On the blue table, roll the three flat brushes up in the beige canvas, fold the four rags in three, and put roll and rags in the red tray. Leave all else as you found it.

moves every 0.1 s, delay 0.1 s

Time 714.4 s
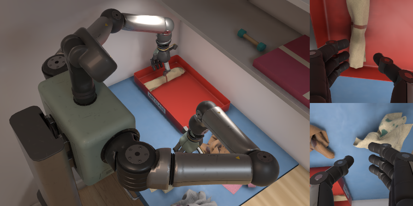C547 R537795462488598515418499443026t500477645i523521647m500521646r477521647e578709387 L513805601496600505556506418042t500531645i523471647m500471647r477471647e458702558

R504496489504500501500t500493500i500507500m500507500r500508500 L500497480500499500500
R507495484505500502500t500490500i500510500m500510500r500510500 L501496469499498499500
R510494480506499504500t500489500i500511500m500511500r500511500 L502495462499497499500
R510494479507499504500t500489500i500511500m500511500r500511500 L503495459499497499500
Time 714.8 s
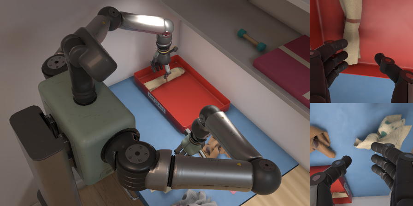C547 R540794457485597521418500443041t500470645i523529647m500529646r477529647e577710373 L514804591497600504558505419049t500534645i523468647m500468647r477468647e453699561

R510494480508500504500 L503496458499497499500
R510495481508500504500t500495500 L503497458499496499500
R509495482507499504500 L503497460498496499500
R508496482507499503500 L504498460498497499500
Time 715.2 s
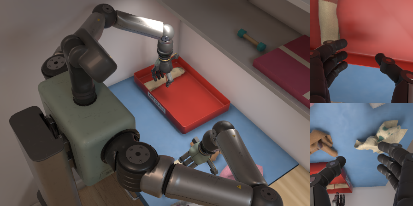C547 R544791449479593531418501442058t500462645i523537647m500537646r477538647e572710353 L516803573499600503562503422049t500534645i523467647m500467647r477467647e450698562

R508497483507500503500 L504498460499497499500
R507498484507500504500 L504498459499497499500
R507499485507500504500 L504499459498498500500
R507499486507500504500 L504500459499498500500
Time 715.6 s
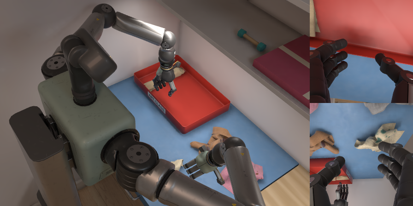C547 R548790442474587541419503442059t500461645i523537647m500538646r477538647e565710339 L518802556500600501566501425049t500534645i523467647m500467647r477467647e452699561

R507500486507500504500 L505500460
R506500486506500503500 L505499460500498500500
R505500487506501503500 L505499460499498500500
R505500487506501503500 L505500460
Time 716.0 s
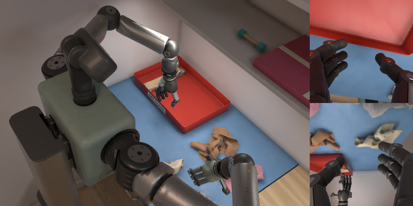C547 R551790437469581549418503442059t500461645i523538647m500538646r477538647e558709329 L521802538500600501568501427049t500534645i523467647m500467647r477467647e458700559

R505500487506501503500 L505501459500499500500
R504500488506501504500 L506500459500498500500
R504500489506500504500 L506500460500498500500
R504500490506500503500 L505500460500498500500
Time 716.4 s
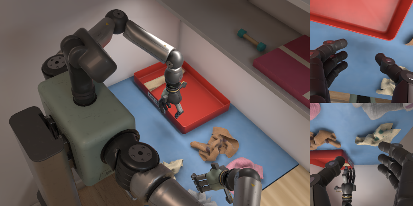C547 R554790431465575557417504444059t500461645i523538647m500538646r477538647e553709323 L524803520500600500570501428049t500534645i523467647m500467647r477467647e467702554

R504499490506501503500 L505501460
R503499491506501503500 L506501461499499499500
R503500492506501503500 L506500461499498499500e524501480
R503500494507501504500e496500497 L505501460e527493476
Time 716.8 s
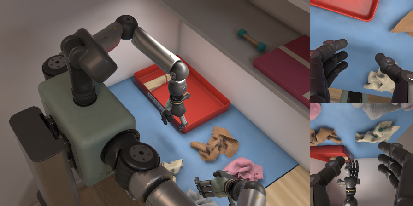C547 R556790427462567563417505445059t500461645i523538647m500538646r477538647e550707320 L527803503500600500571500430049t500534645i523467647m500467647r477467647e477703546

R503500494507501504500 L506502461500499500500e527493473
R502501494506501503500 L505505462e524503474
R502498496506501503500 L506506462e522507474
R500500497505500503500 L504512463
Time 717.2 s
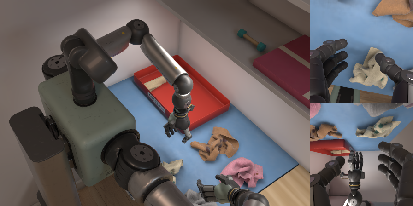C547 R558790425459558570416505447059t500461645i523538647m500538646r477538647e548708319 L531805486500600500572501431049t500534645i523467647m500467647r477467647e488703535

R500500497505500503500 L504513464
R501499498505501503500 L504511471
R500499498503501502500 L503509479
L501505489
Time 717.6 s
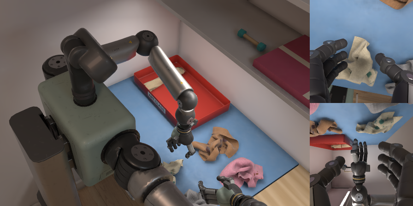C547 R559791424457551574415505448059t500461645i523538647m500538646r477538647e547708318 L533810472499600500572501431049t500534645i523467647m500467647r477467647e495708525

R498499500501500500500
hold
L498499501
hold
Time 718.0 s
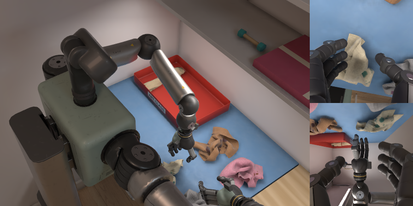C547 R559791424457550575415505448059t500461645i523538647m500538646r477538647e547708318 L534811470500600500572500431049t500534645i523467647m500467647r477467647e496708525

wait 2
R499499501
R498499502 L498499502
R498499502
hold
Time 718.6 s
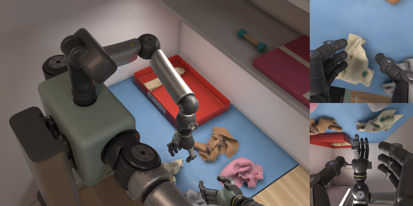C547 R559791424457550575415505448059t500461645i523538647m500538646r477538647e548708319 L533811471500600500572500431049t500534645i523467647m500467647r477467647e495708525

hold
hold
L499503501501499500500t500497500i500503500m500503500r500503500
L498507503501499501500i500502500m500502500r500502500
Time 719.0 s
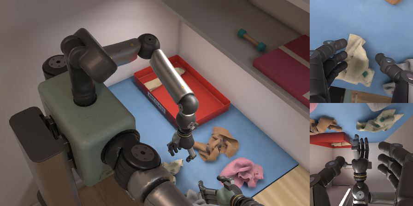C547 R559791424457550575415505448059t500461645i523538647m500538646r477538647e548708319 L533812471500600501573501431048t500534645i523468647m500468647r477468647e496708525

L497511504501498502500t500499500i500501500m500501500
L497515505502498502500t500498500i500501500m500501500r500502500
L498517504502498501500t500492498i500504499m500504499r500505499
L499516501502498501500t500498500i500501500m500501500r500501500
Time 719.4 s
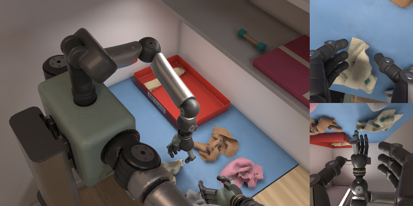C547 R559791424457550575415505448059t500461645i523538647m500538646r477538647e548708319 L533818472497600503575504433043t500531644i523470646m500470646r477471647e496712523

L498516500t500501500
L498516501t500503501
L499513501
L499509500
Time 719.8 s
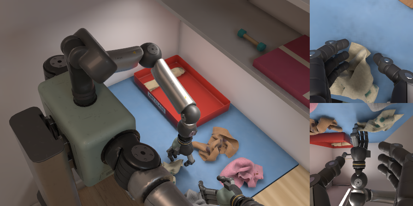C547 R559791424457550575415505448059t500461645i523538647m500538646r477538647e548708319 L533825473496600504575506434043t500531645i523470647m500470647r477471647e497717521

L499505500
hold
hold
L498499500
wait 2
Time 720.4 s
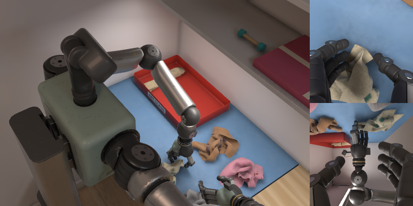C547 R559791424457550575415505448059t500461645i523538647m500538646r477538647e548708319 L533826472496600504575505434043t500531645i523470647m500470647r477471647e497718521

Lt500498500i500502500m500502500r500502500
Lt500495500i500505500m500505500r500505500
Lr500505500
Lt500495500i500505500m500505500r500505500
Lt500495500i500505500m500505500r500505500
Lt500495500i500505500m500505500r500505500
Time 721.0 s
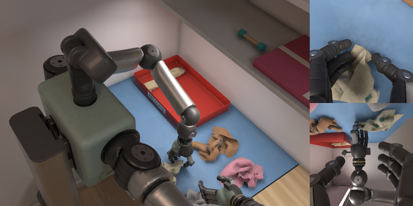C547 R559791424457550575415505448059t500461645i523538647m500538646r477538647e548708319 L533826472496600504575505434033t500526645i523476647m500476646r477476647e497717521

Lt500495500i500505500m500505500r500505500
Lt500495500i500505500m500505500r500505500
Lt500495500i500505500m500505500r500505500
Lt500495500i500505500m500505500r500505500
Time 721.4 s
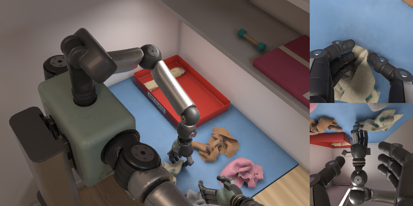C547 R559791424457550575415505448059t500461645i523538647m500538646r477538647e548708319 L533826472496600504575505434021t500521645i523482647m500482647r477482647e497717521

Lt500495500i500505500m500505500r500505500
Lt500495500i500505500m500505500r500505500
Lt500495500i500505500m500505500r500506500
Lt500495500i500505500m500505500r500506500
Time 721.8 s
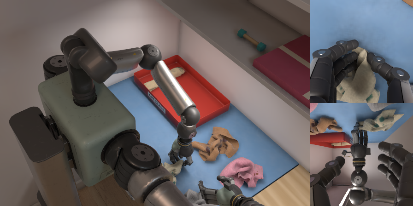C547 R559791424457550575415505448059t500461645i523538647m500538646r477538647e548708319 L533826472496600504575505434010t500515645i523487647m500487647r477488647e497717521

Lt500495500i500505500m500505500r500506500
Lt500495500i500505500m500505500r500506500
Lt500495500i500505500m500505500r500506500
Lt500495500i500505500m500506500r500506500
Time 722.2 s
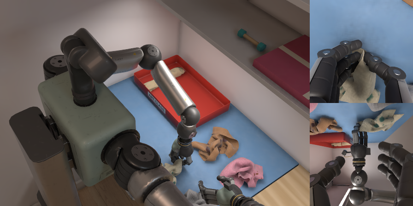C547 R559791424457550575415505448059t500461645i523538647m500538646r477538647e548708319 L533826472496600504575505434001t500510645i523493647m500492647r477494647e497717521

Lt500494499i500506499m500507499r500505499
Lt500497499i500501500m500503499r500502499
Lt500491496i500503499m500507497r500505498
Lt500485493i500505498m500510496r500507497
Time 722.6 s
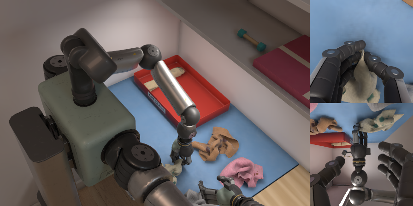C547 R559791424457550575415505448059t500461645i523538647m500538646r477538647e548708319 L533826472496600504575505434000t500510646i523498646m500492648r477498647e497717521

Lt500482491i500507497m500512495r500509496
Lr500506497
hold
Lm500514494
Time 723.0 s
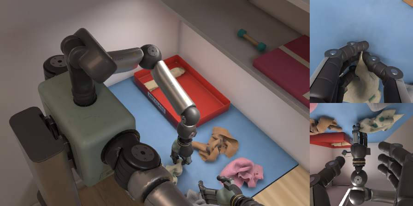C547 R559791424457550575415505448059t500461645i523538647m500538646r477538647e548708319 L533826472496600504575505434000t500508645i523504644m500491649r477506643e497717521

hold
hold
hold
hold
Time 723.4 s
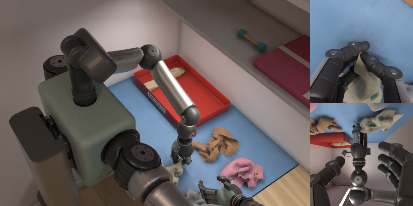C547 R559791424457550575415505448059t500461645i523538647m500538646r477538647e548708319 L533826472496600504575505434000t500506645i523504644m500490649r477507643e497717521

hold
L499493500
L498487500
L498480500
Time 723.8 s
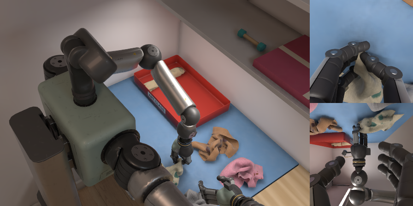C547 R559791424457550575415505448059t500461645i523538647m500538646r477538647e548708319 L533825472496600504575505434000t500506645i523504644m500489649r477507643e497716521

L498475500
L497473499500500498500
L497473499500499497500
L496473498501498495500
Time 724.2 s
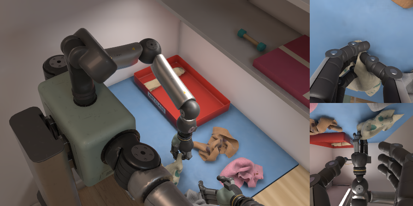C547 R559791424457550575415505448059t500461645i523538647m500538646r477538647e548708319 L532814472498600504575504434000t500506645i523504644m500489649r477507643e496709524

L496473498502497494500e500475503
L495473497502497494500e500469500
L495474497502497494500e500473498
L495479498501498495500e498480501
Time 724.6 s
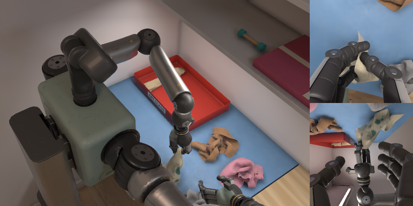C547 R559791424457550575415505448059t500461645i523538647m500538646r477538647e547708318 L531803471507600507578499438000t500506645i523504644m500489649r477507643e495698525

L497484499501499496500e499483499
L497492500e500490498
hold
hold
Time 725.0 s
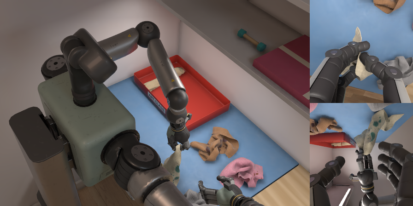C547 R559791424457550575415505448059t500461645i523538647m500538646r477538647e548708319 L530797471511599508579496439000t500506644i523504644m500489649r477507643e495693524

hold
hold
hold
hold
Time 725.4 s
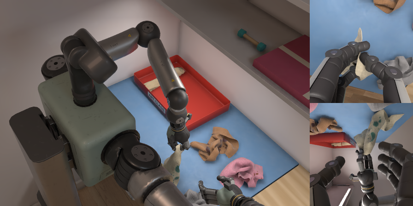C547 R559791424457550575415505448059t500461645i523538647m500538646r477538647e547708319 L530798471511599508579496439000t500506644i523504644m500489649r477507643e495693524

hold
hold
hold
hold
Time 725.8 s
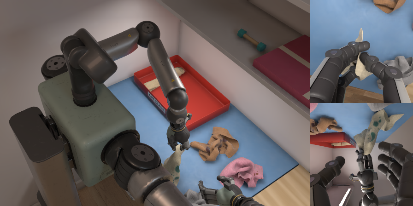C547 R559791424457550575415505448059t500461645i523538647m500538646r477538647e547708319 L530798471511599508579496439000t500506644i523504644m500489649r477507643e495693524

hold
hold
hold
L499493500499498497500
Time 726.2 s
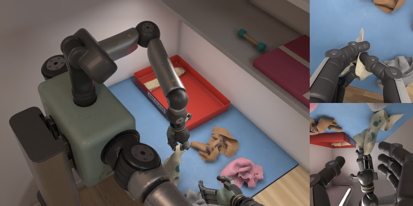C547 R559791424457550575415505448059t500461645i523538647m500538646r477538647e547708319 L530798471511599508579496439000t500506644i523504644m500489649r477507643e495693524

L499486501498496494500
L499478502497495491500
L499473502496494489500
L500470502496493487500
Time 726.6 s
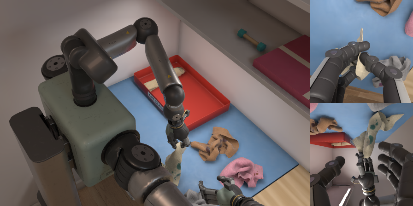C547 R559791424457550575415505448059t500461645i523538647m500538646r477538647e547708319 L531791471521598506582486444000t500506644i523504644m500489649r477507643e491689530

L500469502496493487500
L500469501496493488500
L500469501496493488500
L499469502496493488500
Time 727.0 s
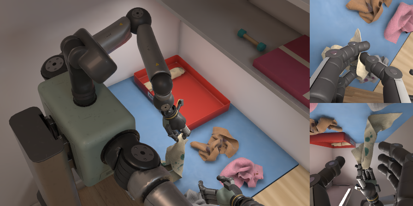C547 R559791424457550575415505448059t500461645i523538647m500538646r477538647e547708319 L532777472538592504583467454000t500506644i523504644m500489649r477507643e485682535

L499468503495493488500
L500468502494493488500e485484511
L500469502493494488500e484485510
L500469502493494489500
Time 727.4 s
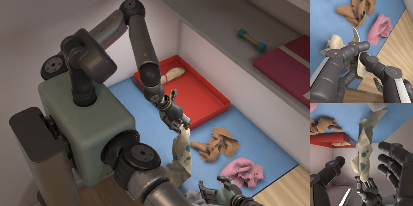C547 R559790424457550575415505448059t500461645i523538647m500538646r477538647e548708319 L532764472554584501579449466000t500505644i523504644m500489649r477507643e478675539

L500468502493494489500
L500467502493494489500
L500468502493494489500
L500474502494495491500
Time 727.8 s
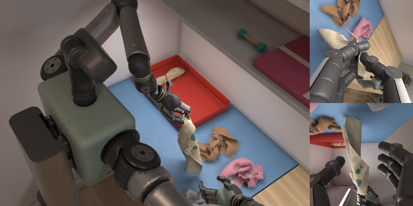C547 R559791424457550575415505448059t500461645i523538647m500538646r477538647e548708319 L533750473567574499572434479000t500505644i523504644m500489649r477507643e472670542

L499482501495496493500e490486500
L499490501e493487498
hold
hold
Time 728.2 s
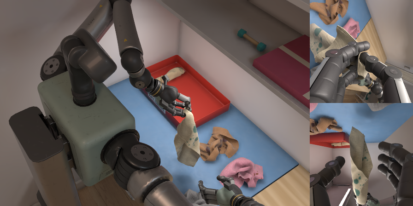C547 R559791424457550575415505448059t500461645i523538647m500538646r477538647e548708319 L534743474573568498567427486000t500505644i523504644m500489649r477507643e469665541

hold
hold
L498499500
hold
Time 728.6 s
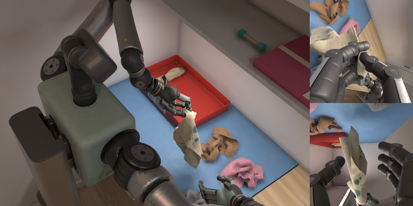C547 R559791424457550575415505448059t500461645i523538647m500538646r477538647e548708319 L534743474573568498567427486000t500505644i523504644m500489649r477507643e469665541

hold
hold
hold
hold
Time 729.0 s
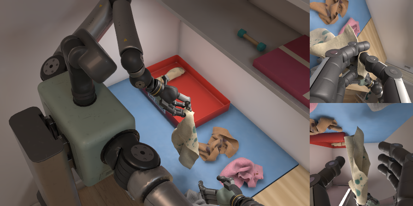C547 R559791424457550575415505448059t500461645i523538647m500538646r477538647e548708319 L534743474573568498567427486000t500505644i523504644m500489649r477507643e469665541

hold
hold
hold
hold
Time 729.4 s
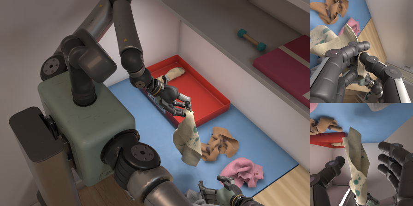C547 R559791424457550575415505448059t500461645i523538647m500538646r477538647e548708319 L534743474573568498567427486000t500505644i523504644m500489649r477507643e469665541

hold
hold
hold
hold
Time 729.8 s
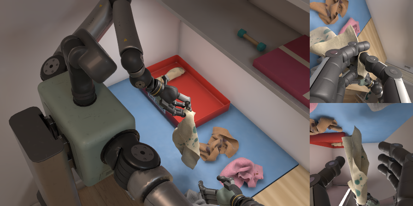C547 R559791424457550575415505448059t500461645i523538647m500538646r477538647e548708319 L534743474573568498567427486000t500505644i523504644m500489649r477507643e469665541

hold
hold
hold
hold
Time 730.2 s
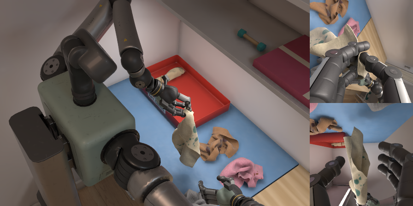C547 R559791424457550575415505448059t500461645i523538647m500538646r477538647e548708319 L534743474573568498567427486000t500505644i523504644m500489649r477507643e469665541

hold
hold
hold
hold
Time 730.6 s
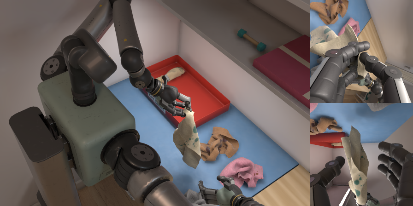C547 R559791424457550575415505448059t500461645i523538647m500538646r477538647e548708319 L534743474573568498567427486000t500505644i523504644m500489649r477507643e469665541

hold
hold
hold
hold
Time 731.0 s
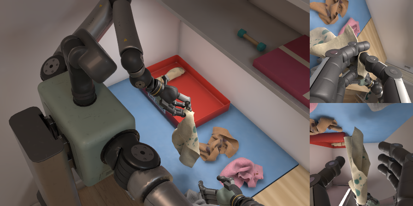C547 R559791424457550575415505448059t500461645i523538647m500538646r477538647e548708319 L534743474573568498567427486000t500505644i523504644m500489649r477507643e469665541

hold
hold
hold
hold
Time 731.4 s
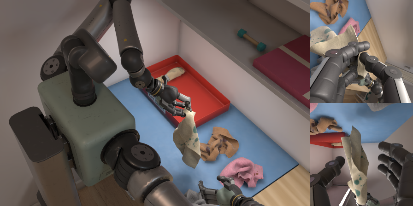C547 R559791424457550575415505448059t500461645i523538647m500538646r477538647e548708319 L534743474573568498567427486000t500505644i523504644m500489649r477507643e469665541

hold
hold
hold
hold
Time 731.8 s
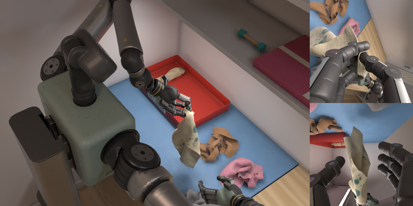C547 R559791424457550575415505448059t500461645i523538647m500538646r477538647e548708319 L534743474573568498567427486000t500505644i523504644m500489649r477507643e469665541

hold
hold
hold
hold
